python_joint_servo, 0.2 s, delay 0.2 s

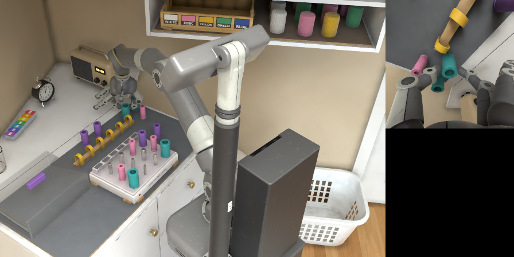R joints 13 54 5 58 -27 65 -69, 828 -160 875, 19 -11 -98, 70 71 6, 35, tips 0 -31 176, 30 121 160, 0 28 178, -30 125 157. Torso joints 683. Base. Camera -505 680 1986, 57 -53 -62, -68 -74 1
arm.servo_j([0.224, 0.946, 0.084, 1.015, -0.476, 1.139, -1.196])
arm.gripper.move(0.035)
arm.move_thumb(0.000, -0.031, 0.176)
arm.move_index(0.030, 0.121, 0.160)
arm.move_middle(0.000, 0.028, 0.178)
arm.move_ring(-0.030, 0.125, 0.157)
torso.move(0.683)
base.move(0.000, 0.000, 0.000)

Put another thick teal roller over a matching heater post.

arm.servo_j([0.225, 0.826, 0.089, 1.101, -0.480, 1.178, -1.225])
arm.gripper.move(0.018)
arm.move_thumb(0.000, -0.021, 0.173)
arm.move_index(0.030, 0.113, 0.167)
arm.move_middle(0.000, 0.012, 0.173)
arm.move_ring(-0.030, 0.115, 0.165)
